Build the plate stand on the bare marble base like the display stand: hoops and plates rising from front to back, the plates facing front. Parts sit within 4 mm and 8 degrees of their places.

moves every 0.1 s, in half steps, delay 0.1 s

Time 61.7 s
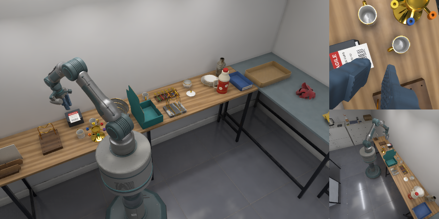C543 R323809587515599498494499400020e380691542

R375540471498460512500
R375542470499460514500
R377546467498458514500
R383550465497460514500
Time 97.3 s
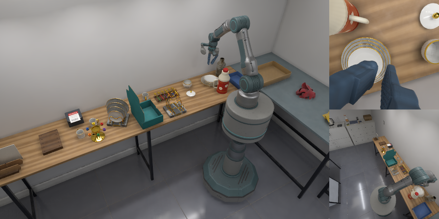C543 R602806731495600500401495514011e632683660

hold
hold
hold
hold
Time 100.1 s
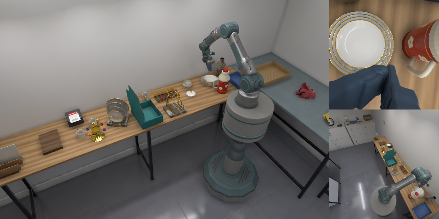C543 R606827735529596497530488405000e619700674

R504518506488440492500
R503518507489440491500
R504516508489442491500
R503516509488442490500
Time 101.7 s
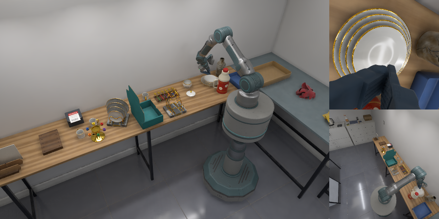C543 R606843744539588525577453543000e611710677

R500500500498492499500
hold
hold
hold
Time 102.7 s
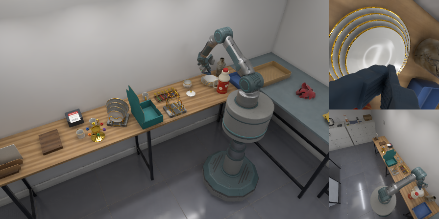C543 R610846747539588526573453550000e613712680

R566534541
R562530538
R545530526
R526528515
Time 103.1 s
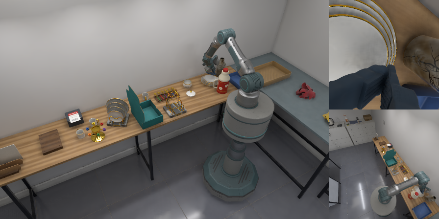C543 R623853756538589526573454550000e620719687

R509526504
R501520498
R488512489
R478504480
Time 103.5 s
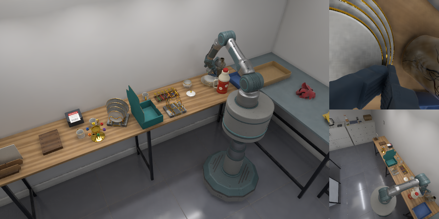C543 R627859759539588526573453550000e621724690

R473500476
R473500479
R476500481
R481498482
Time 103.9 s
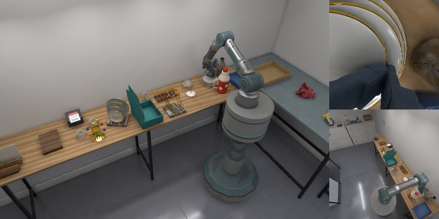C543 R621860755539588527573453550000e618724688

R486478488501500498500
R490456490
R476442481502500497500
R456442465506500492530
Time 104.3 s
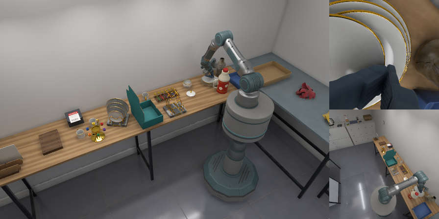C543 R618857753539588527572452550000e616721686

R434458452509500487500
R423476446511500484500
R428494450511500484500
R440504456509500487500
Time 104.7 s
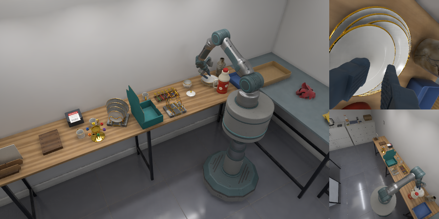C543 R606848744546583532568444547030e605716678

R460506467507500490500
R474504477505500493500
R486500488502500497500
R495498494
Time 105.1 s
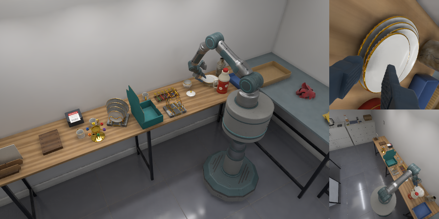C543 R596849737552577537563436544030e596720673

hold
hold
hold
R513514502
R526528508
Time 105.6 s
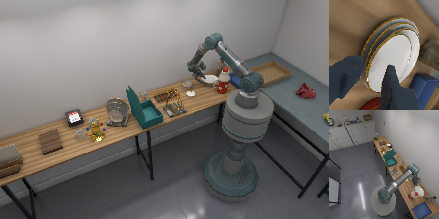C543 R595850736553577537563436544030e595720673

R529530511498500499500
R524520512
R519516508
R515512506
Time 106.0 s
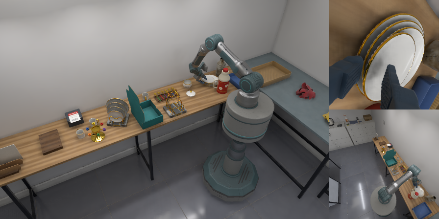C543 R600855739553577536563436544030e596725676

R509506501
hold
hold
R501496498500500500470
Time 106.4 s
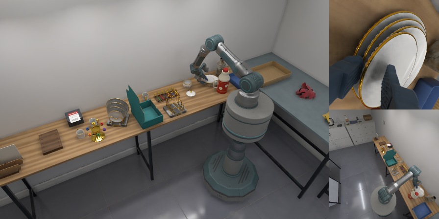C543 R602858740553577536563436544030e597726678

hold
hold
hold
hold
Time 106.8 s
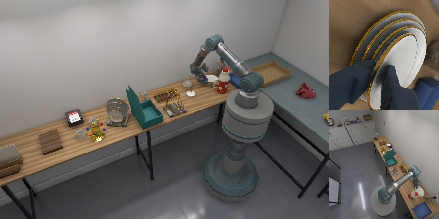C543 R602857740553576536563436544012e597726678

hold
hold
hold
R501480498
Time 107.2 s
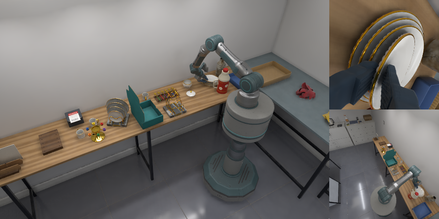C543 R602857740554575537562434543010e597726677

R503456499
R504438498498500506500
R499432494500502507500
R479426485505508511500
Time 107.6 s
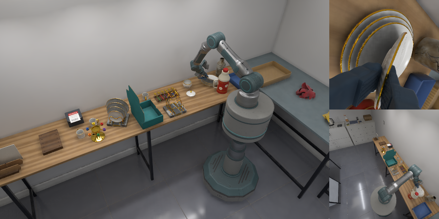C543 R602848741553576537563435543006e599720676

R454428468509516516500
R433438446513524523500
R422448429517530527500
R422458414512534527500
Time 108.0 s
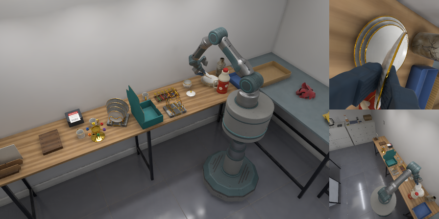C543 R592834733547580536576442530006e600708667

R427460406508538526500
R436462400506540524500
R442460395502542521500
R448460391500544520500
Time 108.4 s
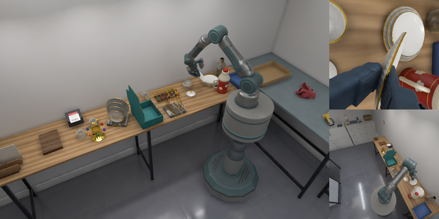C543 R577827713541586530590456503006e596698655

R450458389497544520500
R448460390497544518500
R444458391499544518500
R443462393501544518500
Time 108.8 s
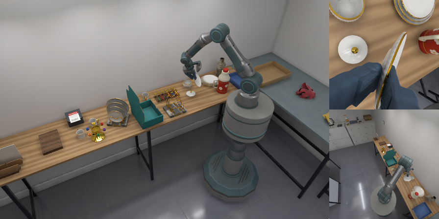C543 R566818691535592517592469475006e596690644

R443462394500544518500
R439466396500544519500
R433470398500544522500
R430478401501544522500
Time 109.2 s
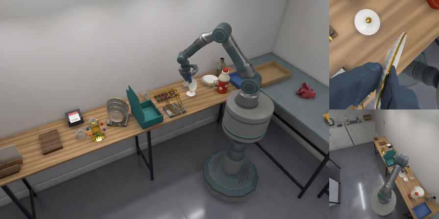C543 R553811669527596509583482447006e597684633

R428484406502544525500
R422494416504544528500
R419502427506544530500
R425512446508540529500
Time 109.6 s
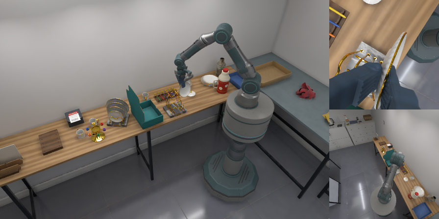C543 R537809650511599505564497423006e597681624

R435516463511532529500
R454514479509520520500
R471510490506512513500
R488504498502506508500
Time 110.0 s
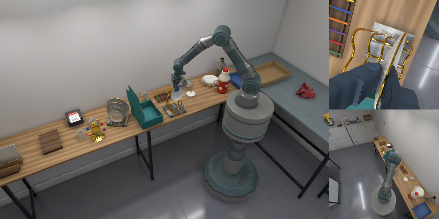C543 R525812643496599511546512412006e594682618

hold
hold
hold
hold
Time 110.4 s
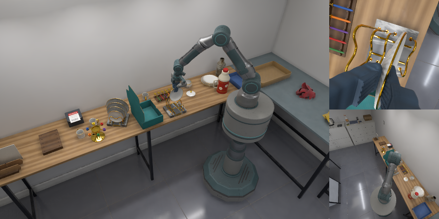C543 R524813643494599512544514411006e594682618

hold
R504498502
R504498504
hold
R504498502
hold
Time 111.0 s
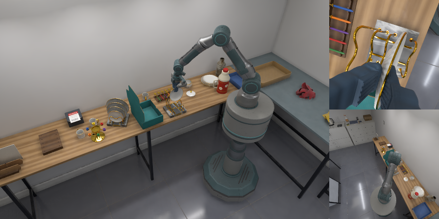C543 R524813644494599512544514411006e594682618

hold
R511500479506500501500
R515508461512500504500
R514526462511500505500
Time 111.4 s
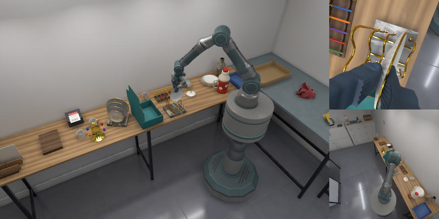C543 R525814641493599515544516412006e594682617

R508544479505500503500
R504556496
R501556503
R503556504
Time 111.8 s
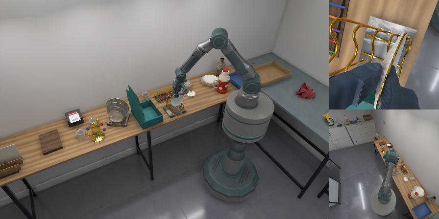C543 R526824637492598519544520412006e590685614

R503556504
R503548504
R501536503
R502524501
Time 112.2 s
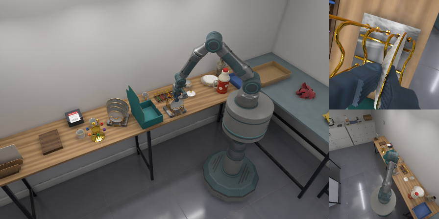C543 R526835638492598519544520412006e583692616

R504516500
R504506500
hold
R503500499
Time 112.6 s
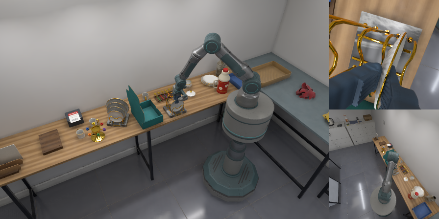C543 R526838638491598519544521412006e581694616

hold
R502498501
hold
hold
hold
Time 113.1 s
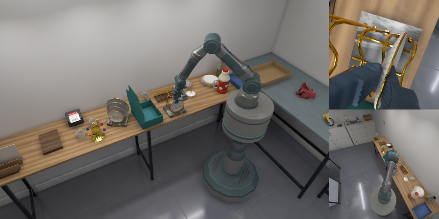C543 R526838638491598518544520412006e581694617

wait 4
R503496499500500500511
R502498501
hold
hold
hold
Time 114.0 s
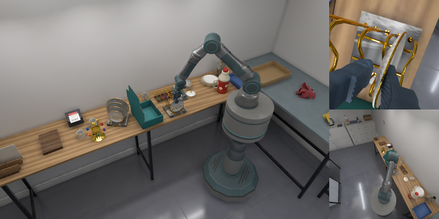C543 R525838638492598518544520412017e580694617

hold
R507472495
R510446489
R513428488
R515428496501496498483
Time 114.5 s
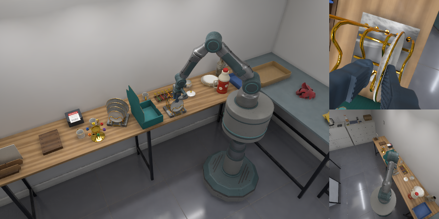C543 R526833637491598518544520412017e584691615

R528442516501488494500
R544462541499478488500
R563486567500468484500
R575502584499460478500
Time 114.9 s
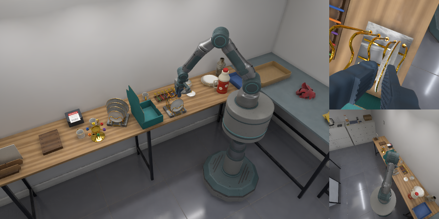C543 R531822640494598518552519417001e593683616

R578512590499454477500
R579518593498454477500
R579522594499454479500
R578522597501454479500
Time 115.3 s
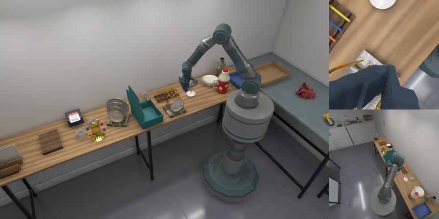C543 R547824658503599516577508437000e596683626

R574522597500452478500
R571522598499452478500
R572522597499454478500
R573524598499454479500
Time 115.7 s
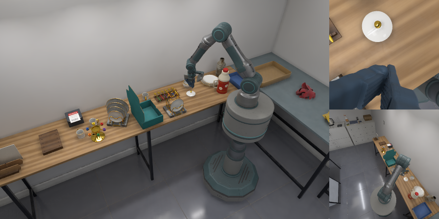C543 R562829679512598517594494467000e598686639

R573524598499454478500
R573524599499452478500
R573524598499452478500
R572524597497454478500
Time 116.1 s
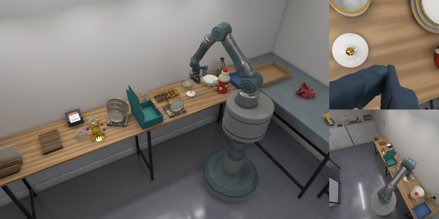C543 R577834700521596520598479500000e601692652

R569524597497454477500
R570524598497454479500
R569522598497454478500
R567520598497454477500
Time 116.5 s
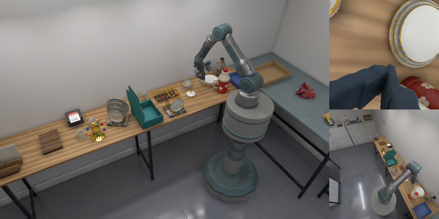C543 R592840720528593525588465532000e606699664

R560518588497458480500
R551516576499464483500
R535510554500474487500
R520506533501484493500
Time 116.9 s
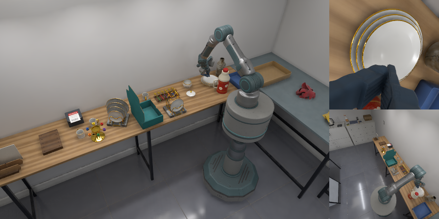C543 R605844739532590530569456557000e611707675

R508500515501492496500
R503498503
hold
hold
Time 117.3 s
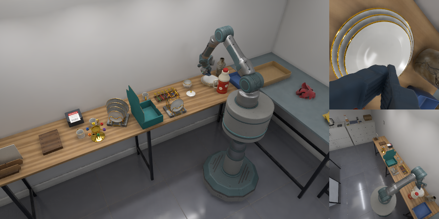C543 R608845744534588532563453562000e612709677

hold
hold
R499496496
R497496494
hold
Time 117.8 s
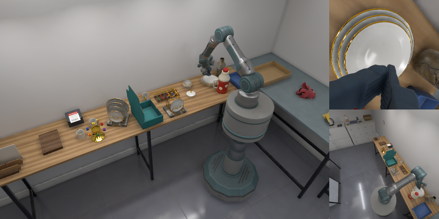C543 R608845744534588533563453562000e612709677

hold
hold
R518506513
R537516531
R554528548
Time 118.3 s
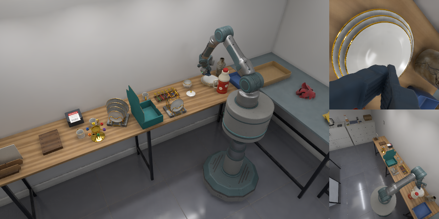C543 R608846744534588533562453562000e612709677

R560532556
R561532558501500501500
R557530553
R541530538
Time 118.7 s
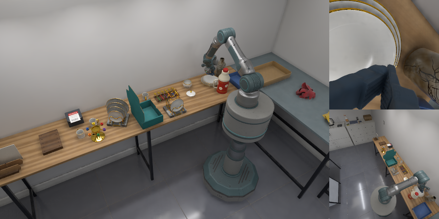C543 R620853756533589532563453562000e620717686

R524530521
R510526507
R501522499
R490512487
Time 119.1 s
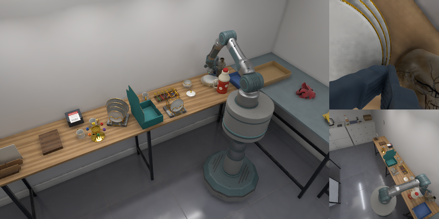C543 R626860762533589533563453562000e623724690

R480504477
R476498473
R476500473
R480500477
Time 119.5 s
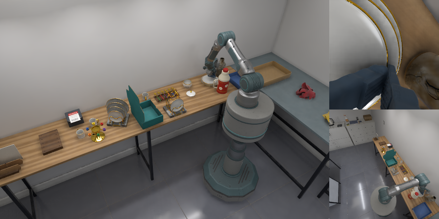C543 R623862759533588533563453562000e620724690

R484498479
R490478484
R490454487501500499500
R476438473504500496500
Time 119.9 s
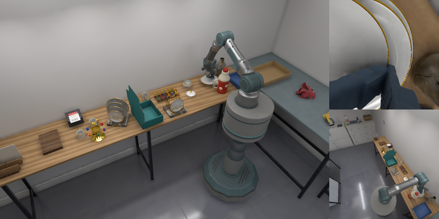C543 R619861755533588533563453562000e618723688

R455440452508500491530
R435458432511500489500
R425482422513500487500
R428500425511500486500
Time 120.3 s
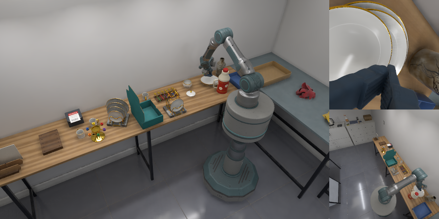C543 R610850747537585538560447559002e611714679

R439506436510502487500
R456506453508502492500
R472504469506500494500
R486500483
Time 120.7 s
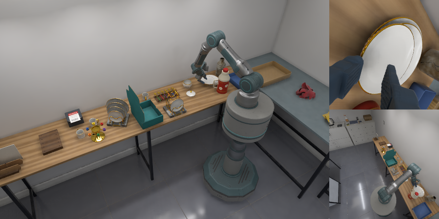C543 R597851734545578544556437554030e597716671

R494498492
hold
hold
hold
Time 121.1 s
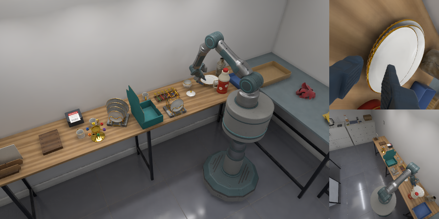C543 R595851731546577545555436554030e594717670

R509514508503500500500
R518528518
R523532520
R520522517
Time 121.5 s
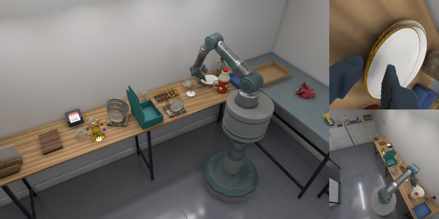C543 R597856734546576546555435553030e595720672

R514516511
R511512508
R507506504
hold
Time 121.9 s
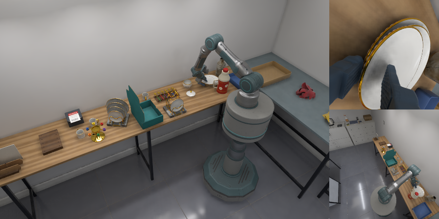C543 R600859737546576546555435553030e596724675

hold
R500498497500500500470
hold
hold
hold
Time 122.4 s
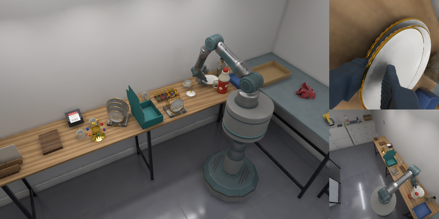C543 R600860737546576546555435553014e596724676

R501500496
hold
hold
R503480497
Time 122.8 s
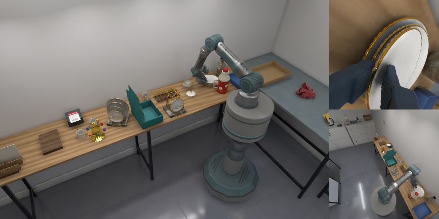C543 R600859737547575547554434553013e596724676

R504456499
R504440499
R501436499
R492430497500504508500
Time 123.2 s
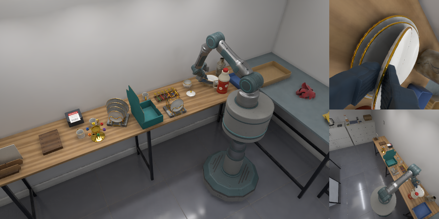C543 R601852738546575547554434553007e598718674

R477424492504508513500
R453422477509516520500
R429430461511524527500
R417438449513530530500
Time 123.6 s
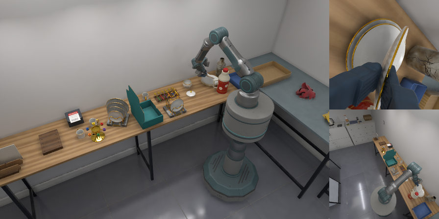C543 R596837736542578546563438548006e601706667

R417448437511536531500
R424450428507538532500
R433452421503540530500
R442452412499542526500
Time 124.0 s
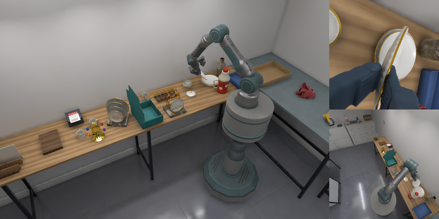C543 R579826724535584542584452525006e599697656

R446452407495544524500
R446452404496546522500
R448452403494546521500
R446452405494544522500
